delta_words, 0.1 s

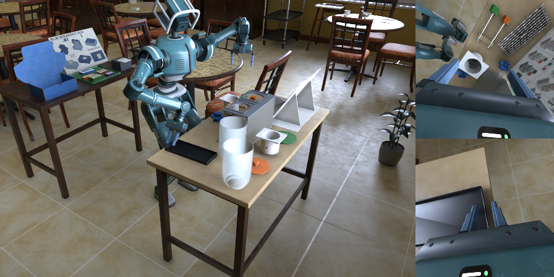R -194 987 1610, -33 78 -53, -85 0 53, 30. L 218 703 2094, 0 100 0, 97 0 -22, 110. Base. Camera 1009, 0 51 86, 100 -1 0

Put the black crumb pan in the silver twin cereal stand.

R right 0 close 30 B500500500
